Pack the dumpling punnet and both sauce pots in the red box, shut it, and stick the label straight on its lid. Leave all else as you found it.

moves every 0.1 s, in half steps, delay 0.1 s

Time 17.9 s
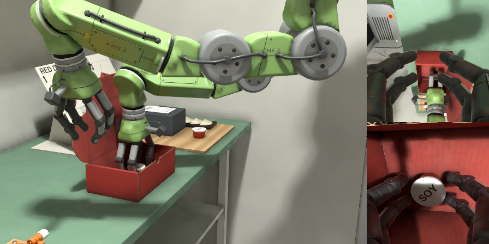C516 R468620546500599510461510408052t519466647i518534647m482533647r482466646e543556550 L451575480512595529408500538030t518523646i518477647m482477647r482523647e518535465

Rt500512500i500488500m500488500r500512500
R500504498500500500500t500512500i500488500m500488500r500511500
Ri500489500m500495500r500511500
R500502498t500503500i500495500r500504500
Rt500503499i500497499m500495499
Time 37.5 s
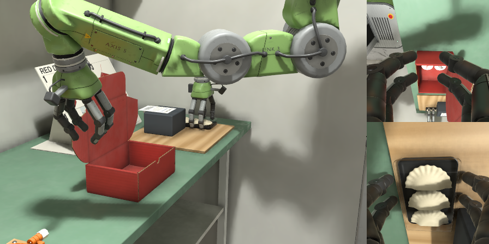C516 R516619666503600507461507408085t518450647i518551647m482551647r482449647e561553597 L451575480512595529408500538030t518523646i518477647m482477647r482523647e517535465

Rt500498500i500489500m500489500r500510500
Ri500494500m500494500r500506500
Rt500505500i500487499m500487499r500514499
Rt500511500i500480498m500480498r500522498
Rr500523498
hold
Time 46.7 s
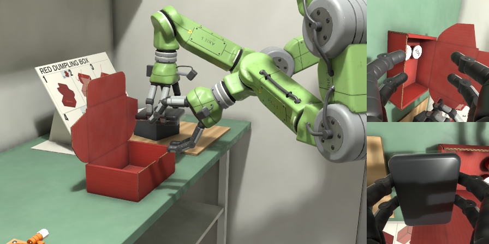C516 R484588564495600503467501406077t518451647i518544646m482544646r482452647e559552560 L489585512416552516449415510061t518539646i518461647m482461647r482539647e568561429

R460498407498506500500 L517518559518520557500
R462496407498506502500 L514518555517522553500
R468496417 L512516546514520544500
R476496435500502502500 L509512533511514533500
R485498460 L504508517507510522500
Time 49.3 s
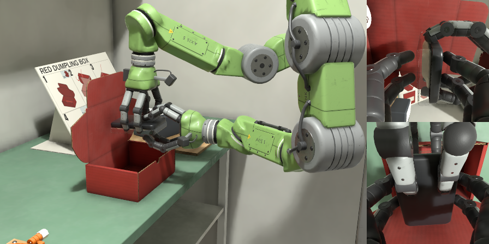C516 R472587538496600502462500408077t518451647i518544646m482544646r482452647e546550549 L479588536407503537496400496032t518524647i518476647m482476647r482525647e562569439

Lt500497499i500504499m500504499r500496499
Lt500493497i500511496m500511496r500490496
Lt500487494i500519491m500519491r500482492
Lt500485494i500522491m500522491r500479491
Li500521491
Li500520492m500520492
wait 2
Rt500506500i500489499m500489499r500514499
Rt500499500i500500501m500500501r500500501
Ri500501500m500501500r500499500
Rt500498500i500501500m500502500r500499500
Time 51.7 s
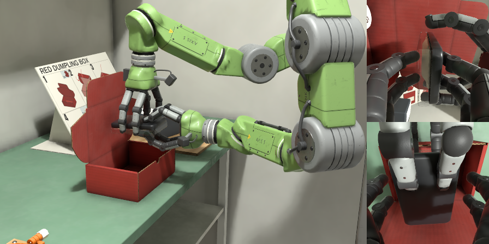C516 R472586538496600502462500408107t518438647i518561647m482562647r482438647e546550549 L479588536407503537495400496022t518519646i518481646m482481646r482519646e562569439

R499458496e502466509 Le491504512
R499456496e500460508
R501466496e504468509 L501500496491502504500e490498516
L501502496475502509500
L501502496464500514500
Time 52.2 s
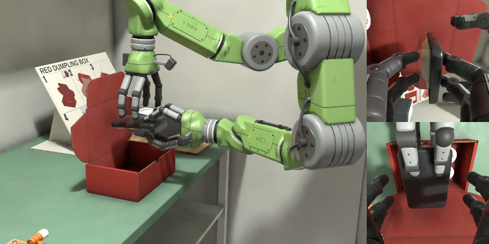C516 R472577538495600502462500408108t518438647i518562647m482562647r482438647e545542549 L479588536408503538497400501022t518519646i518481646m482481646r482519646e562568439

L499502496457500519500
L499502496450502521500
L501502496444502522500
L501502496439502525500
L500500498432502527500
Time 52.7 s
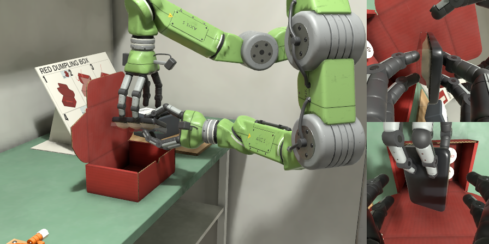C516 R472577538495600502462500408108t518438647i518562647m482562647r482438647e545541549 L479588536407503538517415549022t518519646i518481646m482481646r482519646e562568439

L498500498425502530500
L499502496419502533500
L499502496412504535500
L501502496409504537500
L501500496407502538500
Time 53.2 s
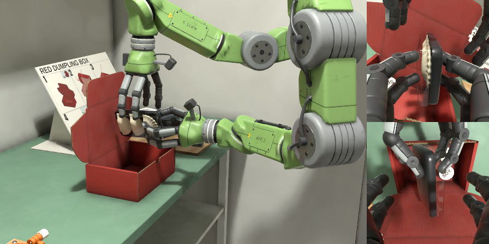C516 R472577538495600502462500408108t518438647i518562647m482562647r482438647e545541549 L479588536407503538535471589022t518519646i518481646m482481646r482519646e562567439

L501502496405502538500
L500502498407504538500
L500500498411504537500
L499500496416502534500
L499502496421502531500
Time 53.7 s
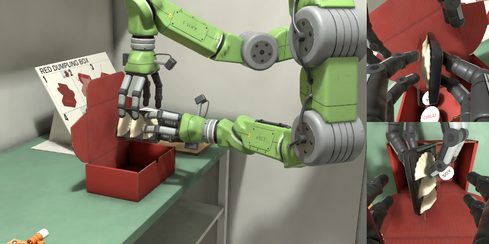C516 R472577538495600502462500408108t518438647i518562647m482562647r482438647e545541549 L479588536407503538532557576022t518519646i518481646m482481646r482519646e562567440

L501502496427502530500
L501500496434502528500
L501500496441502523500
L498502498448502521500
L498502498453502518500
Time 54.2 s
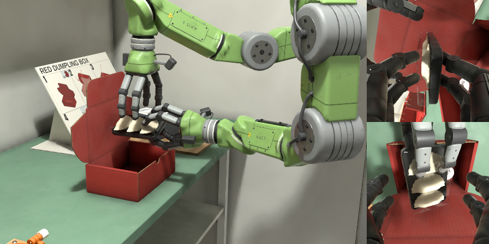C516 R472577538495600502462500408108t518438647i518562647m482562647r482438647e545541549 L479588536407503538513595527022t518519646i518481646m482481646r482519646e562566440

L501502496457502517500
L501500496468502513500
L501500496484500507500
hold
hold
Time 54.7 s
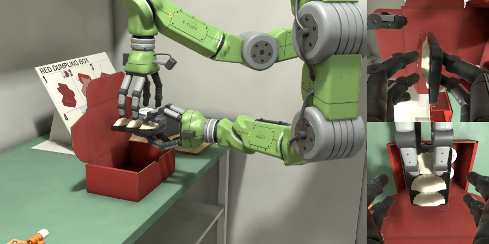C516 R472577538495600502462500408108t518438647i518562647m482562647r482438647e545541549 L479588536407503538503600499022t518519646i518481646m482481646r482519646e562565440

L498502498
R494512499503500497500t500504500i500497500m500496500r500504500
R485530501505500487500t500506500i500493501m500494501r500506501e476486505 Le491508514
R484542500506500485500t500502500i500498500m500499500r500501500e472488504
R490542500504500491500t500501500i500496500m500496500r500503500e486502507
R496532499t500507501i500488501m500488501r500512501
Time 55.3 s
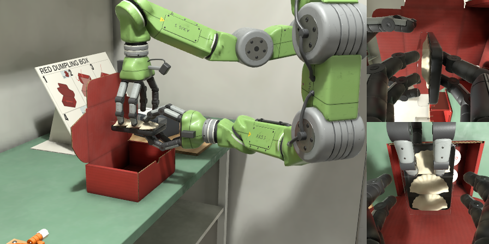C516 R470582539503600505462506408099t518442647i518557647m482558647r482442647e541539548 L479588536407503537503600499022t518519646i518481646m482481646r482519646e562565440

R500514498t500499500i500499500m500499500r500501500
R502504498t500499499i500503499m500503499r500497499
Ri500507499
hold
hold
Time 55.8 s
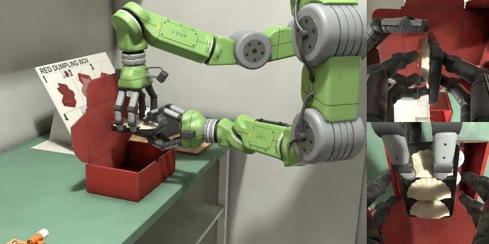C516 R470586539504600506462507408098t518442647i518556647m482557647r482443647e540540548 L479588536407503538503600499022t518519646i518481646m482481646r482519646e562566440

hold
R498502498
hold
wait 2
Rt500510500i500495500m500494500r500506500
Rt500516500i500489500m500488500r500512500
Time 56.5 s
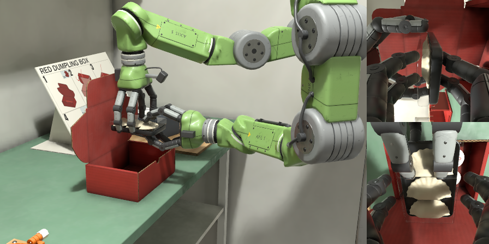C516 R470586539504600506462507408099t518442646i518558647m482558646r482442646e540540548 L479588536407503538503600499022t518519646i518481646m482481646r482519646e562566440

Ri500488500m500487500r500513500
Rt500506500i500488500m500487500r500513500
Rt500493500i500499500m500498500r500501500
Rt500500501i500491500m500490500r500508500
Rt500508500i500482499m500481499r500518499
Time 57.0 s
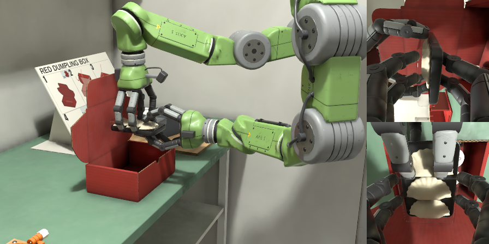C516 R470586539504600506462507408081t518451647i518548647m482548646r482453646e540540548 L479588536407503538503600499022t518519646i518481646m482481646r482519646e562566440

Rt500514499i500475497m500474497r500526497
hold
Rm500475497
hold
Rt500511500
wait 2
Lt500492498i500510497m500511497r500490497
Lt500499500i500501500m500501500r500499500
Lt500501500i500499500m500499500r500501500
Lt500502500i500499500m500499500r500501500
Lt500502500i500498500m500498500r500502500
Lt500503500i500498500m500498500r500502500
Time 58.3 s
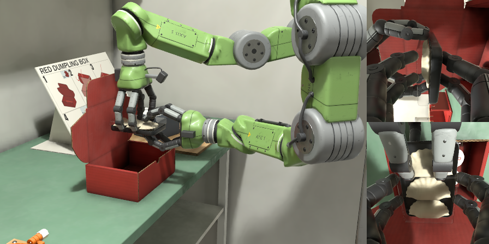C516 R470586539504600506462507408077t518453647i518545647m482546646r482453646e540540548 L479588536407503538503600499027t518522646i518479646m482479646r482521646e562566440

Lt500508500i500491500m500491500r500509500
Lt500510500i500490500m500490500r500510500
Li500491500m500491500r500509500
hold
hold
